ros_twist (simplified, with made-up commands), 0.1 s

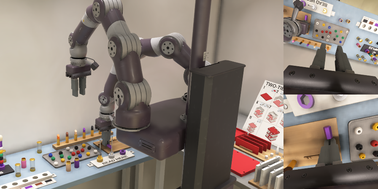R 453 -53 33, 0 0 -100, 14 99 0, 3. L 456 106 312, -1 -1 -100, 2 100 -1, 26. Base. Camera -883 1168 902, 64 -69 -33, -72 -69 5

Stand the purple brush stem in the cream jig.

right_twist: {linear: {x: 0.006, y: 0.004, z: 0.164}, angular: {x: 0.13, y: -0.42, z: 0.24}}
right_gripper: {position: 0.000}
left_twist: {linear: {x: 0.000, y: 0.000, z: 0.000}, angular: {x: 0.00, y: 0.00, z: 0.00}}
left_gripper: {position: 0.026}
cmd_vel: {linear: {x: 0.000, y: 0.000}, angular: {z: 0.00}}
